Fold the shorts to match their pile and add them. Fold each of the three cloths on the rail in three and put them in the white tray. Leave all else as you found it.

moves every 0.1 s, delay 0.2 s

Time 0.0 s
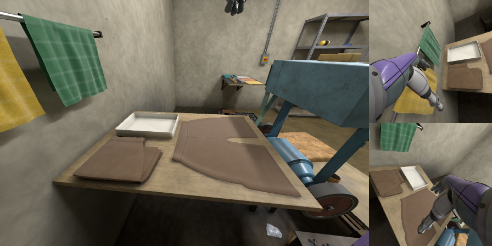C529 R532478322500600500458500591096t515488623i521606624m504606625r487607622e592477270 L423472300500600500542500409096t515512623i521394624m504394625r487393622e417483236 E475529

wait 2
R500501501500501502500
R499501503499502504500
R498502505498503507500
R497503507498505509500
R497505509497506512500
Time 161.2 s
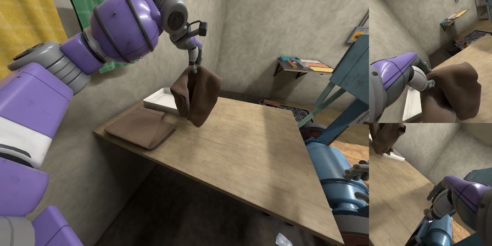C537 R605574287504591542507458590024t515527624i521566625m504566625r487567622e583598202 L512533379510597521460524411004t516457621i521438625m505437625r488441622e431519320 E531537

hold
hold
hold
hold
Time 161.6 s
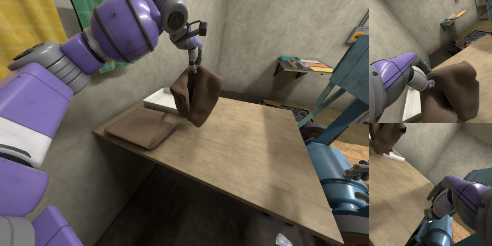C537 R605574287504591542507458590024t515527624i521566625m504566625r487567622e583598202 L512533379510597521460524411004t516457621i521438625m505437625r488441622e431519320 E531537

hold
hold
hold
hold
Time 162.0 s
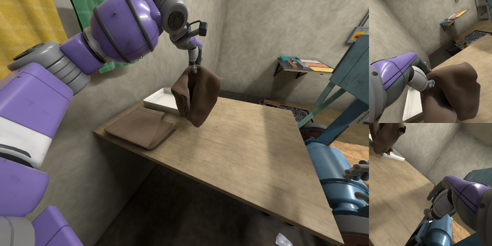C537 R605574287504591542507458590024t515527624i521566625m504566625r487567622e583597202 L512533379510597521460524411004t516457621i521438625m505437625r488441622e431519320 E531537

hold
hold
hold
hold
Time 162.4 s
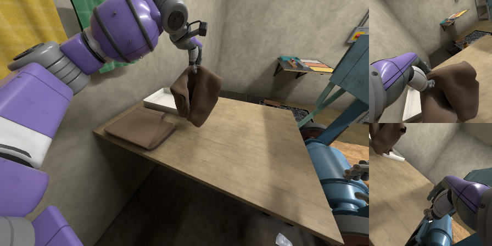C537 R605574287504591542507458590024t515527624i521566625m504566625r487567622e583597202 L512533379510597521460524411004t516457621i521438625m505437625r488441622e431519320 E531537

hold
hold
hold
hold
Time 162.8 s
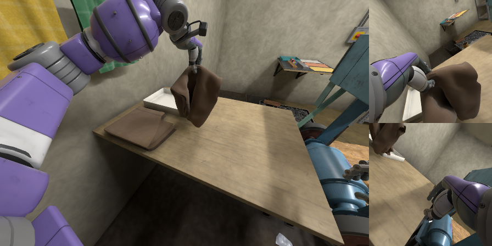C537 R605574287504591542507458590024t515527624i521566625m504566625r487567622e583597202 L512533379510597521460524411004t516457621i521438625m505437625r488441622e431519320 E531537

hold
hold
hold
hold
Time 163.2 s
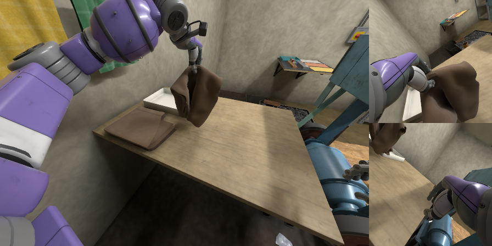C537 R605574287504591542507458590024t515527624i521566625m504566625r487567622e583598202 L512533379510597521460524411004t516457621i521438625m505437625r488441622e431519320 E531537

hold
hold
hold
hold
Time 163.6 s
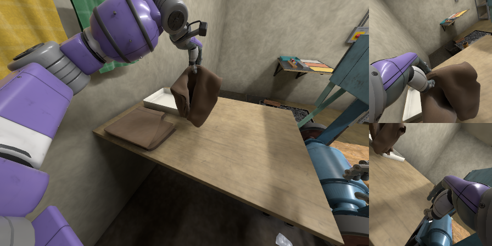C537 R605574287504591542507458590024t515527624i521566625m504566625r487567622e583598202 L512533379510597521460524411004t516457621i521438625m505437625r488441622e431519320 E531537

hold
R499499501501499500500
R496496504502497499500
R491493507503493498500
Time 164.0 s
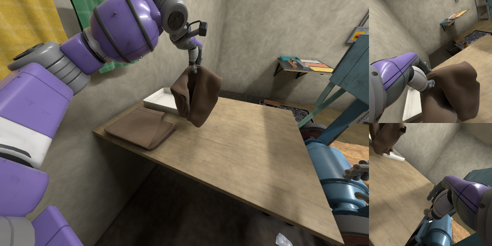C537 R604574287504591542507458590024t515527624i521566625m504566625r487567622e583598202 L512533379510597521460524411004t516457621i521438625m505437625r488441622e431519320 E531537

R486489511505490496500
R482486513507487496500e504496505
R477482515510484495500e507494504
R473478517512481494500e508494506
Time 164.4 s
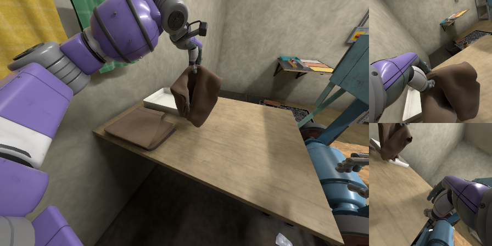C537 R600571291502588548495452588024t515527624i521566625m504566625r487567622e584597204 L512533379510597521460524411004t516457621i521438625m505437625r488441622e431519320 E531537

R468473517514479494500e508492508
R466470516516478494500e509491509
R463467514518477495500e510491509
R460463511520477496500e511490510 L500500500499500500500
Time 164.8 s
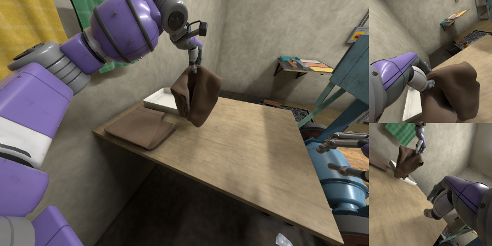C537 R587560298494578562468440573024t515527624i521566625m504566625r487567622e587594206 L512533379510597521460524412004t516457621i521438625m505437625r488441622e431519320 E531537

R459459508522477498500e511488510
R460456505524478500500e511487511
R463454502524480502500e511486511
R468453500524482505500e512484511
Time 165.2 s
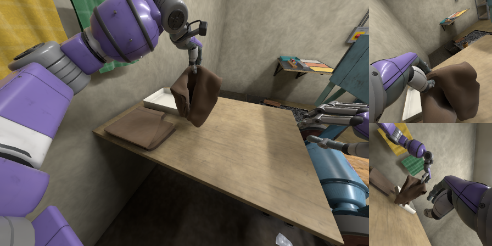C537 R570543303474558577445425537024t515527624i521566625m504566625r487567622e592589211 L512533379510597520460523411004t516457621i521438625m505437625r488441622e432519320 E531537

R474453500523485508500e512483510
R480453500521489510500e512482510
R487455503518493512500e511482510
R495459507514497514500e511481509
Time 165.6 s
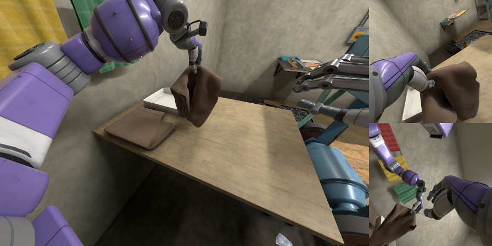C537 R556522303451527583447415497024t515527624i521566625m504566625r487567622e597582215 L512533379510597520460523411004t516457621i521438625m505437625r488441622e432519320 E531537

R502462513511501516500e511480508
R509468519506505516500e510480507
R516474525501509516500e510479507
R521483530496512515500e510479505
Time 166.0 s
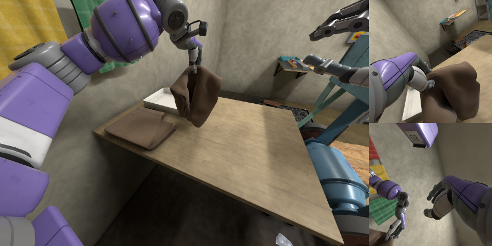C537 R554504308447501584466408479024t515527624i521566625m504566625r487567622e602574219 L512533379510597520460523411004t516457621i521438625m505437625r488441622e432519320 E531537

R526490534491515514500e510477504
R529497536486516511500
R532504536482518510500e508476504
R533511533478518509500e508477502
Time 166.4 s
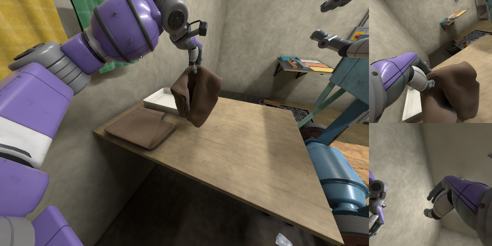C537 R565497321463499593483402492024t515527624i521566625m504566625r487567622e607564222 L512533379510597520460523411004t516457621i521438625m505437625r488441622e432519320 E531537

R531518528475517507500e508476501
R529523520472515505500e507475501
R525526512471513503500e506475500
R520527504471511502500e505476500
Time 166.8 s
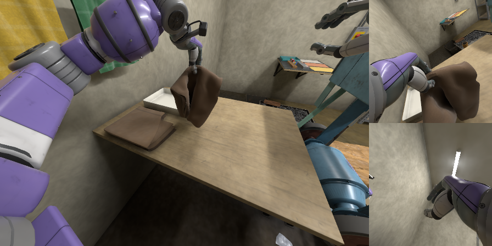C537 R579504335485528595497404528024t515527624i521566625m504566625r487567622e610554223 L512533379510597520460523411004t516457621i521438625m505437625r488441622e432519320 E531537

R515527497471508501500e504477500
R510527490472505500500e503478500
R507525485473503499500
R504522482475502498500
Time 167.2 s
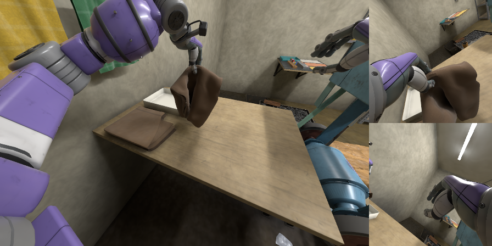C537 R587518336496565576505424565024t515527624i521566625m504566625r487567622e612544223 L512533379510597520460523411004t516457621i521438625m505437625r488441622e432519320 E531537

R502519480477500498500
R500516480480499499500
R499513480482498499500
R499510481485498498500
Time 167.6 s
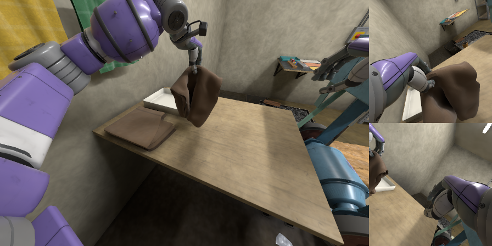C537 R589528327499587549504451587024t515527624i521566625m504566625r487567622e614536222 L512533379510597520460523411004t516457621i521438625m505437625r488441622e432519320 E531537

R499507484488498499500
R499505487491498499500
R499503491493498499500
R499502495
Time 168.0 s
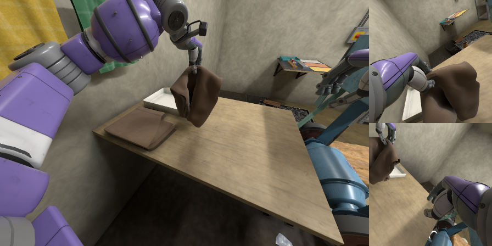C537 R588532319500595530501470595024t515527624i521566625m504566625r487567622e614532221 L512533379510597520460523411004t516457621i521438625m505437625r488441622e432519320 E531537

hold
hold
hold
R496495506500501502500t500495500i500505500m500505500r500505500
R491490512500501505500t500490500i500510500m500511500r500510500
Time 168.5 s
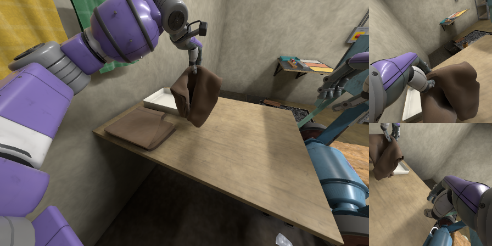C537 R588533316500597526499474597024t515527624i521566625m504566625r487567622e614531221 L512533379510597520460523411004t516457621i521438625m505437625r488441622e432519320 E531537

R485486519500502507500t500485500i500515500m500514500r500511500e492490520
R481483524500503509500t500483500i500517500m500516500r500513500
R478483527501504510500t500482500i500518500m500517500r500516500
R477485528501504511500t500483500i500514500m500518499r500519500
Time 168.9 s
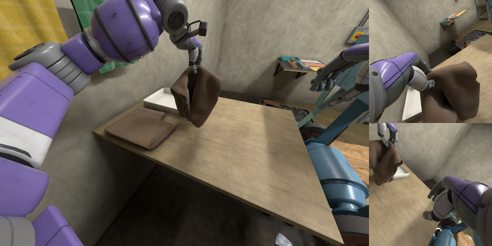C537 R584530321495596526503474597043t515518624i521576625m504576626r487576622e612529227 L512533379510597520460523411004t516457621i521438625m505437625r488441622e432519320 E531537

R477487528501503511500t500482499i500514500m500518499r500520500
R476489527501503511500t500487499i500510500m500514500r500512499
R475492527501504511500r500508499
R475495527501504511500i500504499r500504500
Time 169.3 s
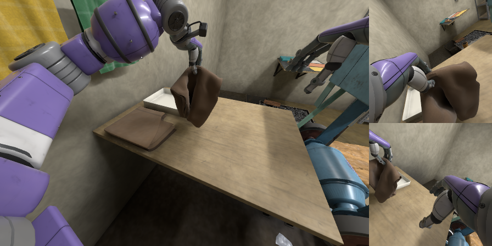C537 R574523333481595526511475596087t515495624i521597626m504599625r487598622e605526239 L512534379510597520460523411004t516457621i521438625m505437625r488441622e432519320 E531537

R474498527501503511500r500503500e483497521
R474501527501503511500 Le499498499
R473504526502504511500
R471507527503504511500 L500497499
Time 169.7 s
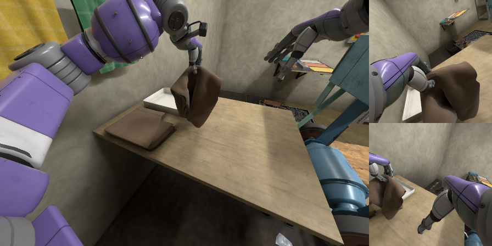C537 R563521345467590528520478595096t515488623i521605625m504606626r487607622e598524249 L512533379510597520460523411004t516457621i521438625m505437625r488441622e432519320 E531537

R472511526503504511500
R471513526502504511500
R471514524502504511500
R473515522502504510500
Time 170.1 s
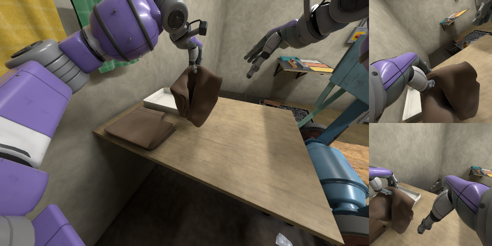C537 R550523356454583532529479594096t515488623i521605624m504606626r487607622e590527257 L512533379510597520460523411004t516457621i521438625m505437625r488441622e431518320 E531537

R475517519502503507500
R476521517
R478525515501500501500e486511508
R480528514e487510507
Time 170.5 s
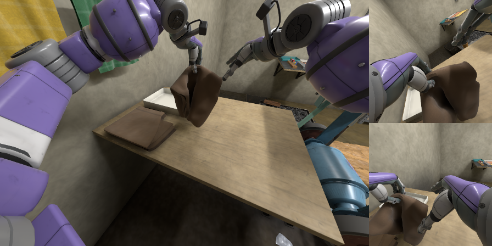C537 R538529366445575537536482591096t515488623i521605624m504606626r487607622e582532263 L512533378510597520460523411004t516457621i521438625m505437625r488441622e431518319 E531537

R486523510
R490518506
R494510503
hold
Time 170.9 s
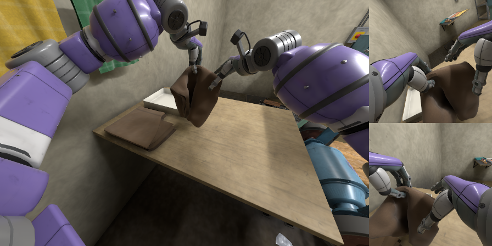C537 R530540371444574537536482591096t515488623i521605624m504606626r487607622e576537266 L512533379510597520460523411004t516457621i521438625m505437625r488441622e431518319 E531537

hold
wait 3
R501499499
hold
hold
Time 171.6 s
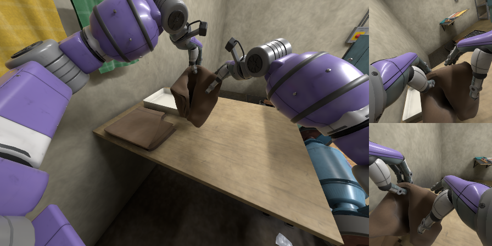C537 R529543372444574537536481591096t515488623i521605624m504606626r487607622e575538267 L512533379510597520460523411004t516457621i521438625m505437625r488441622e431518320 E531537

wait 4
Rt500509501i500495501m500495500r500495500
Rt500514501i500490501m500489500r500489500
Rt500514501i500488501m500489500r500488500
Rt500512500i500489500m500489500r500488500
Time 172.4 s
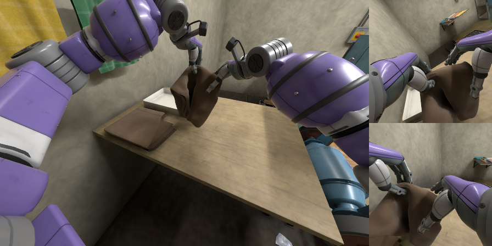C537 R529543372444574537536481591096t515490624i521604625m504605626r487605622e575538267 L512533379510597520460523411004t516457621i521438625m505437625r488441622e431518320 E531537

Rt500512500i500489500m500488500r500488500
Rt500505500i500489500m500488500r500488500
Rt500505500i500496500m500494500r500495500
Rt500503500i500496500m500495500r500496500
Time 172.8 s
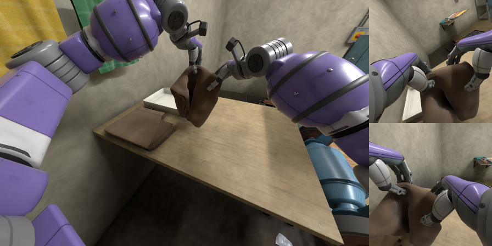C537 R529543372444574537536481591066t515508624i521588626m504590626r487589622e575538267 L512533379510597520460523411004t516457621i521438625m505437625r488441622e431518320 E531537

Rt500506500m500499500r500496500
Rt500499500i500499500m500498500r500498500
Rt500505500i500497500m500497500r500496500
Rt500499500i500499500m500498500r500501500
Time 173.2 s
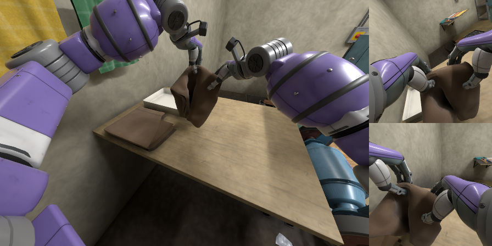C537 R529543372444574537536481591053t515513624i521582626m504582626r487581622e575538267 L512533379510597520460523411004t516457621i521438625m505437625r488441622e431518320 E531537

Rt500504500i500495500m500495500r500495500
Rt500504500i500495500m500494500r500495500
Ri500495500
Rt500504500i500494500m500494500r500495500
